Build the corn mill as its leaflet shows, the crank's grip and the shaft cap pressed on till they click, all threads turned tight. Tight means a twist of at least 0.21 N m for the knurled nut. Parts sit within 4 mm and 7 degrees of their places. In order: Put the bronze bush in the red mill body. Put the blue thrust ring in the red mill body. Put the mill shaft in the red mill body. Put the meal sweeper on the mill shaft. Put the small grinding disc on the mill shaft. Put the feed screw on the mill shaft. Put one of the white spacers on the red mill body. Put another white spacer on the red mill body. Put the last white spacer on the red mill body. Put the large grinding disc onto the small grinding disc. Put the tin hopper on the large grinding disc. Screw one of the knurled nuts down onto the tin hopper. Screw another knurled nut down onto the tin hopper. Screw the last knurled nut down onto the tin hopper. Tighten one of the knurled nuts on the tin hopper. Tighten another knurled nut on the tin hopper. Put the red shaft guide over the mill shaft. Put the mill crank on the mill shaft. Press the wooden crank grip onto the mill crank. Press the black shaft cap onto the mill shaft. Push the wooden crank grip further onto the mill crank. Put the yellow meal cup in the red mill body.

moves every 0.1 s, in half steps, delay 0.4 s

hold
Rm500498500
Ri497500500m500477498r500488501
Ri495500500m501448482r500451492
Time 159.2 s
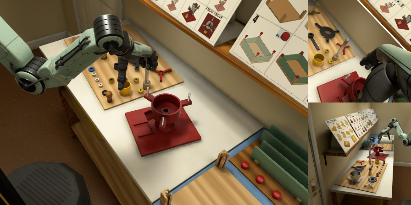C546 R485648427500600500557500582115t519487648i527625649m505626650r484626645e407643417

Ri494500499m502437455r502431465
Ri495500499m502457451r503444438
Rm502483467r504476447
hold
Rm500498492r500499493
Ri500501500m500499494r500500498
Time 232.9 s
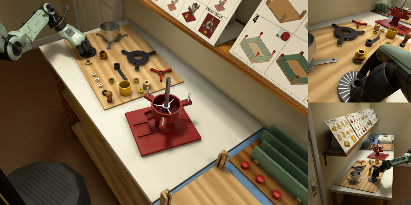C546 R416710554525592530576500435012t520535649i521578650m508553586r487548577e360652469

R550426436500504498500m500500496r500501497
R556436427r500501497
R558442426500504500500t503515496m500500497r500501497
R558444428m500501497
R558444428500504498500r500501498
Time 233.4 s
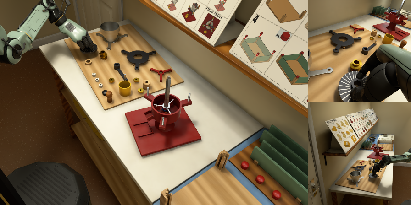C546 R423695544526592529575500434012t519535649i521578650m508553580r487549571e361655462

R558444426
R558444426500504498500
R557444424500504498500
R557444424500504498500
R560446426500504498500
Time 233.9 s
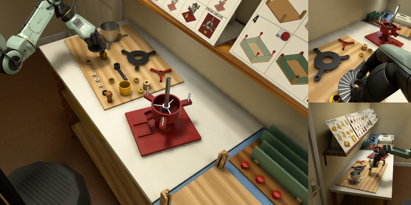C546 R438681526526592529573501432012t520535649i521578650m508554576r487551568e363657453

R560448426500504498500
R559450424500504498500
R561452421500504498500
R561454421500506498500
R561456421
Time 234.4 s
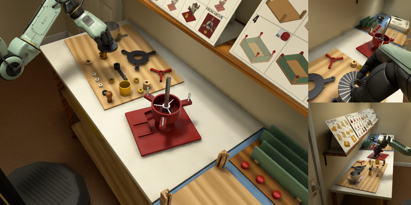C546 R454666505527592528571501430012t520535649i521578650m508554576r487551568e367657449

R563458421498504498500
R562462419498504498500t504515496m500500499r500501500
R562462419500504498500
R562464419500504498500
R564466419500506498500
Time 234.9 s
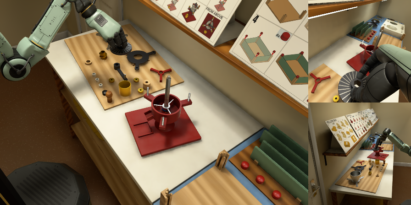C546 R472655483528592528569501428012t520535649i521578650m508554576r487551568e377655448

R564468419
R562470417500504498500
R562470417500504498500
R564468419500504498500
R564472419500504498500
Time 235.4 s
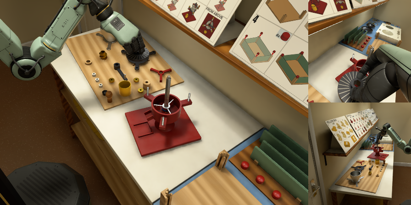C546 R490646460529592527566501425012t521535649i521578650m508554575r487552568e391651444

R564478417500504498500
R553494431500504498500
R534514456500504498500
R514522481
hold
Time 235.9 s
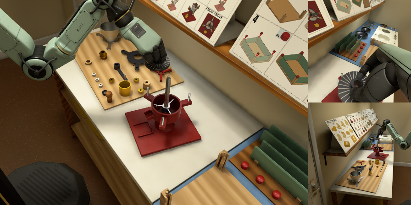C546 R508639436529592526564501423012t521535649i521578650m508554575r487552568e406644436

hold
hold
R498498500
R498502500
R498506500498500498500
